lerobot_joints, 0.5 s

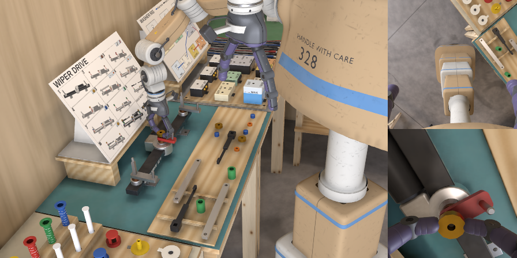R joints 44 76 -80 81 -54 -5 -6, 257 -563 77, 0 0 -100, -15 99 0, 24, tips 0 -22 129, 0 19 130. L joints 152 -12 -125 78 -50 69 -84, 347 21 526, 0 0 -100, 0 -100 0, 126, tips 0 75 146, 0 -74 147. Torso joints 721. Base. Camera 802 607 915, -42 -73 -54, -84 54 -7
{"right_j1.pos": 44.1, "right_j2.pos": 75.9, "right_j3.pos": -79.7, "right_j4.pos": 81.1, "right_j5.pos": -54.0, "right_j6.pos": -4.9, "right_j7.pos": -6.0, "right_grip.pos": 19, "right_thumb_x.pos": 0.0, "right_thumb_y.pos": -21.8, "right_thumb_z.pos": 129.0, "right_index_x.pos": 0.0, "right_index_y.pos": 18.7, "right_index_z.pos": 130.2, "left_j1.pos": 152.1, "left_j2.pos": -11.9, "left_j3.pos": -125.0, "left_j4.pos": 78.3, "left_j5.pos": -49.8, "left_j6.pos": 68.6, "left_j7.pos": -83.6, "left_grip.pos": 100, "left_thumb_x.pos": 0.0, "left_thumb_y.pos": 74.6, "left_thumb_z.pos": 146.0, "left_index_x.pos": 0.0, "left_index_y.pos": -74.0, "left_index_z.pos": 146.6, "t1.pos": 721.2, "forward.pos": 0.0, "left.pos": 0.0, "turn_left.pos": 0.0}

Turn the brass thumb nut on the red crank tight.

{"right_j1.pos": 42.4, "right_j2.pos": 75.7, "right_j3.pos": -77.2, "right_j4.pos": 80.6, "right_j5.pos": -54.7, "right_j6.pos": -5.2, "right_j7.pos": 10.6, "right_grip.pos": 6, "right_thumb_x.pos": 0.0, "right_thumb_y.pos": -12.1, "right_thumb_z.pos": 125.8, "right_index_x.pos": 0.0, "right_index_y.pos": 2.3, "right_index_z.pos": 122.1, "left_j1.pos": 152.1, "left_j2.pos": -12.0, "left_j3.pos": -125.0, "left_j4.pos": 78.2, "left_j5.pos": -49.8, "left_j6.pos": 68.6, "left_j7.pos": -83.6, "left_grip.pos": 100, "left_thumb_x.pos": 0.0, "left_thumb_y.pos": 74.6, "left_thumb_z.pos": 146.0, "left_index_x.pos": 0.0, "left_index_y.pos": -74.0, "left_index_z.pos": 146.6, "t1.pos": 721.2, "forward.pos": 0.1, "left.pos": 0.0, "turn_left.pos": 0.0}
